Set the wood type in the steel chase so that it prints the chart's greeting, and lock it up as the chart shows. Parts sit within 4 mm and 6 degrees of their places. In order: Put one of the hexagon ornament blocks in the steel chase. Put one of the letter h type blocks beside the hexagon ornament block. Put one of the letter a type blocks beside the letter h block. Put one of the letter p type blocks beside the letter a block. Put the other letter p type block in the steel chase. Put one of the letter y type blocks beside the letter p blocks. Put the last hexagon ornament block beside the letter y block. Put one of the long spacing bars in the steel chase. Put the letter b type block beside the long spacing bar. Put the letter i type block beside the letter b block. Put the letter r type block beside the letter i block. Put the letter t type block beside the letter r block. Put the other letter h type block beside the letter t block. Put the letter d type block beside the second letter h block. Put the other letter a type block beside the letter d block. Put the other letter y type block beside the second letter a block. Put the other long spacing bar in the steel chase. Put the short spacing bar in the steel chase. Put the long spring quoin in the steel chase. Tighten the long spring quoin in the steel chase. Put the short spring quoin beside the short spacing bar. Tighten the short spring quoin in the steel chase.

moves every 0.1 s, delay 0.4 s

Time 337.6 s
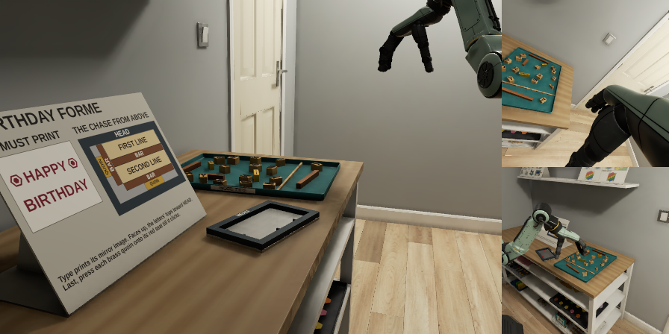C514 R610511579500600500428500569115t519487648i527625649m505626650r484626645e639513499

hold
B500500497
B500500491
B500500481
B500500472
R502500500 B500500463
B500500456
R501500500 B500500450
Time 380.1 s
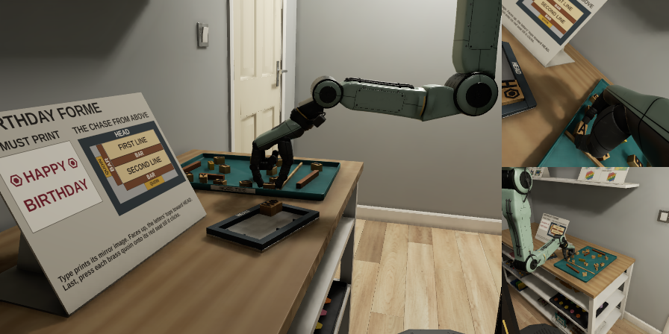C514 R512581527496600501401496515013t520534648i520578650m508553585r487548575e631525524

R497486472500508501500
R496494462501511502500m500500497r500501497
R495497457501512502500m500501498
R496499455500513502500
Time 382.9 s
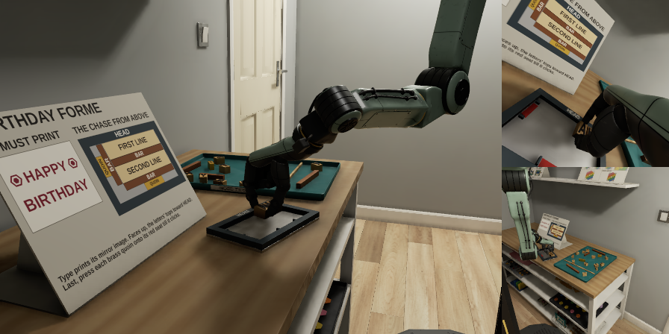C514 R507580479489599509422486561013t519534649i520578650m509554576r486551568e609523511

hold
Rt501508498i501492498
Rt500503499i500497499
Rt500499500i500501500
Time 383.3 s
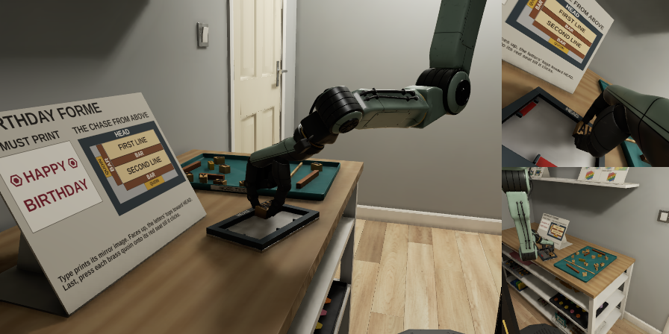C514 R507580479489599509422486561013t520534649i520578650m509554576r486551568e609523511

hold
Rt500499500
Rt500499500i500501500
Rt500497500i500502500
Ri500503500
Ri500502500m500500501r500500501
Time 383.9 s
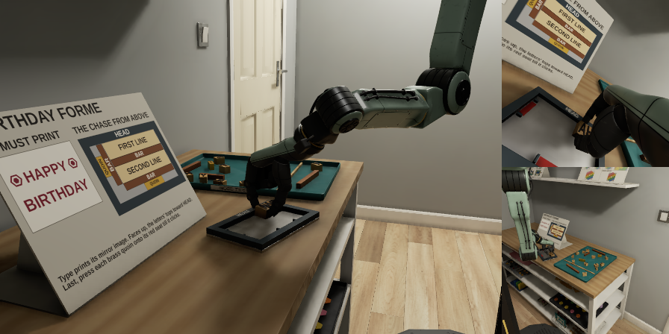C514 R507580479489599509422486561015t520532649i520580650m509554576r486551568e609523511

Rm500499506r500498506
R500499500m500500507r500499506
R500493500m499500507r500499506
R500485501m499499507r500499506
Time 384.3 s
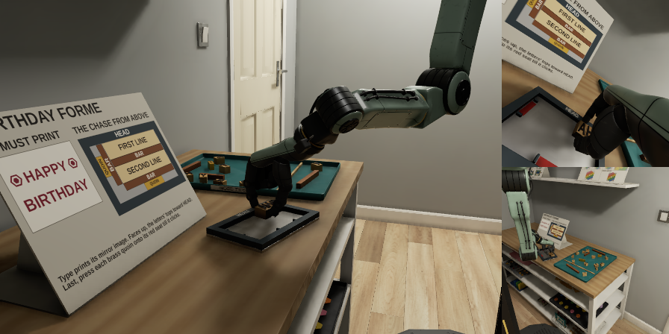C514 R508580479489599509422486561019t520530649i520582650m509554576r486551568e609523511

R498479503r500499505
R496477508m500499504r500499504
R491483520499499499500
R485492534499497498500m500501502
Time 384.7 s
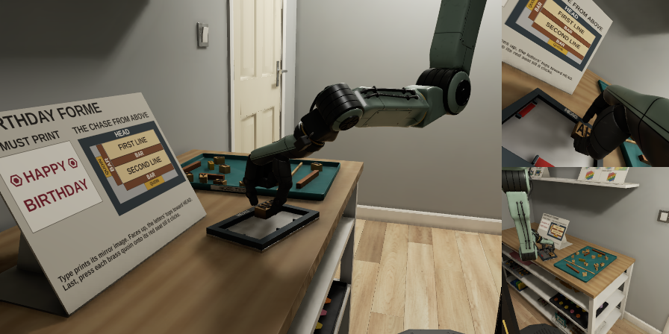C514 R508577480489599509422486561019t520530649i520583650m508553585r487549575e609523511

R480496544499496498500
R478497548499496499500
R478499550499496499500
R478500550499496499500
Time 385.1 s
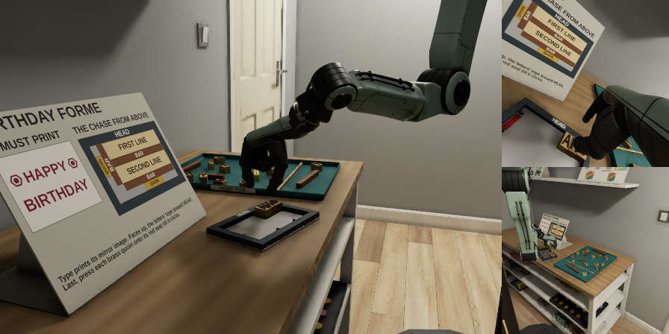C514 R504569488490599507420488559019t520530649i520583650m508552589r487548579e610524514

R478502550499496499500
R478504550500496499500
R478505549500496499500
R479504545499497499500
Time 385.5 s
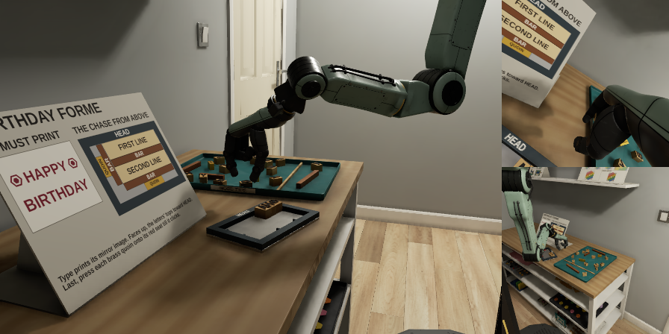C514 R495569507493600505416491554019t520530649i520583650m508553590r487548579e609524518

R485504534500498499500
R490503522500498499500
R495501510
R499500503
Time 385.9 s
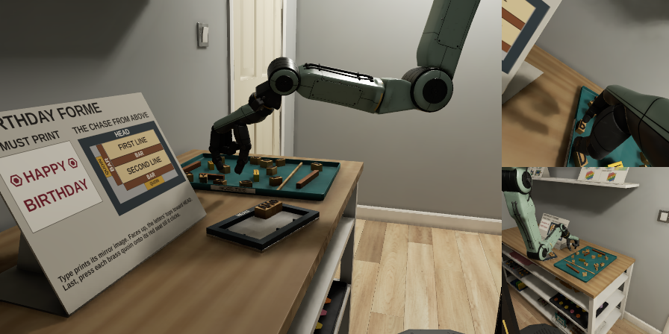C514 R485571532496600502413495549019t520530649i520583650m508553590r487548579e601522523

hold
hold
R498503497t500498500i499501500
R497508494i499502500
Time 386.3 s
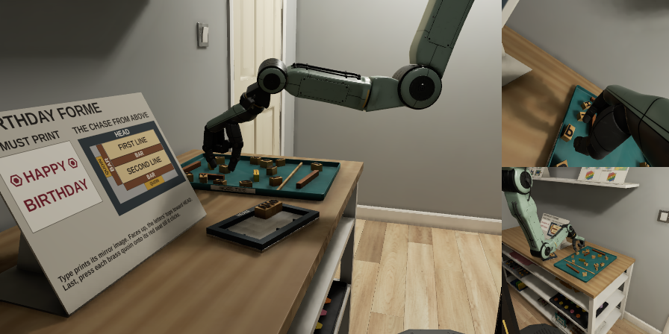C514 R482572538497600502412496547019t520530649i520583650m508553590r487548579e599522525

R496514493501500501500
R496518493t500499500
R498516496
R500512499
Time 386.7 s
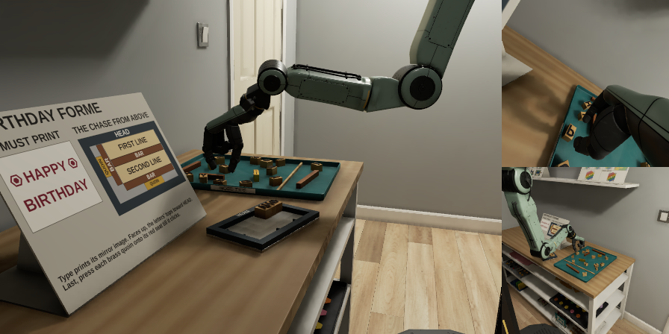C514 R481573536497600502412496547021t520528649i520584650m508553590r487548579e598521524

R500506500
hold
hold
hold
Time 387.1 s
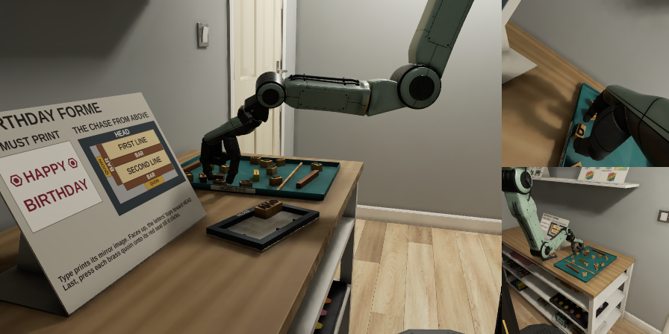C514 R480580535496600503412495547022t519528649i520585650m508553590r487548579e597521524

hold
Rt500504500i500496500
Rt500505500i500495500
Rt500505500i501495500
Rt500504500i501494500
Rt500504500i501495500
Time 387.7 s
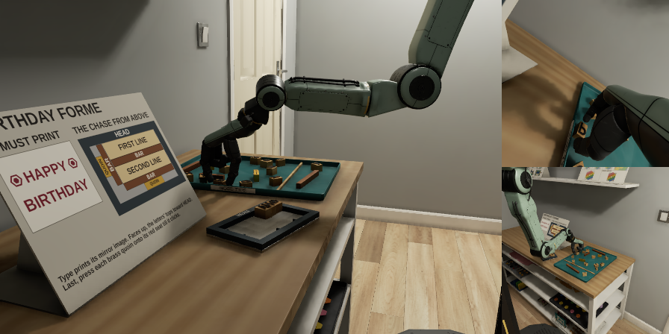C514 R480581534496600503412495547022t519528649i520585650m508553590r487548579e598521524

Rt499500500i500499500
Rt500504499i500496499m500500499
Rt501508498i501492498m500499496r500500497
Rt501510497i501490497
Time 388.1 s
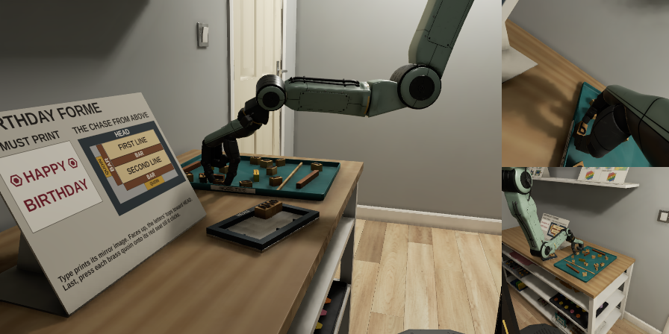C514 R480581534496600503412495547014t520533649i521579650m508553590r487548579e598521524

Rm500500496r500500496
R500496500t501510498i501489497m500500496r500500497
R500489500t501511498m500500496r500500497
R501482500500499500500m500500496r500500497
